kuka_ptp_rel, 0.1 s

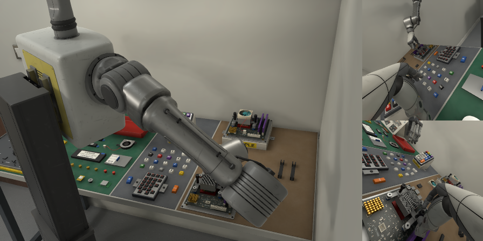R joints 7 71 -58 130 25 -33 21, 386 -261 64, 1 0 -100, 62 79 1, 10, tips 17 32 122, 18 69 124, 6 47 79, -11 43 71. L joints 27 72 -65 139 58 -42 -11, 379 191 133, 0 0 -100, -14 99 0, 104, tips 9 10 133, 25 -112 135, 7 -113 135, -11 -113 131. Torso joints 906. Base. Camera -307 -903 880, 54 67 -51, 75 -66 -7

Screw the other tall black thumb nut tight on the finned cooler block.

R: PTP_REL {A1 7.35, A2 1.15, A3 -5.57, A4 -0.70, A5 13.51, A6 1.35, A7 -15.14}
R: GRIP(10.1)
L: PTP_REL {A1 -0.02, A2 -0.04, A3 -0.02, A4 -0.05, A5 -0.03, A6 0.01, A7 -0.02}
